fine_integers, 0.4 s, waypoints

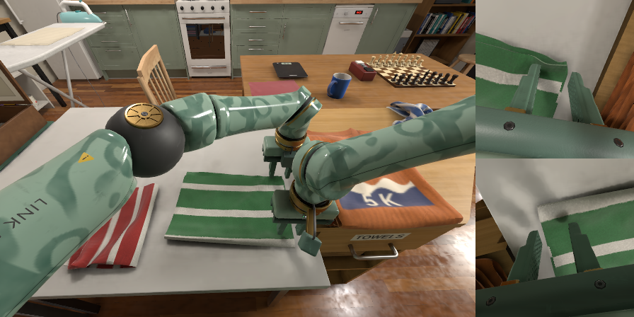R 409 -117 793, 1 5 -100, 0 100 5, 33. L 569 -117 795, 2 2 -100, 1 -100 -2, 34. Base. Head 0 46. Camera 220 0 1216, 70 0 -72, 0 -100 0
40929,-11730,79288,46,31336,838,3286,56920,-11732,79542,-31241,-158,-303,3380,0,0,0,16,7998

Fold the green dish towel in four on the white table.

40590,-11972,77112,193,31344,978,3286,56750,-12018,77450,-31061,-309,-406,3380,-1,9,-2,16,8001
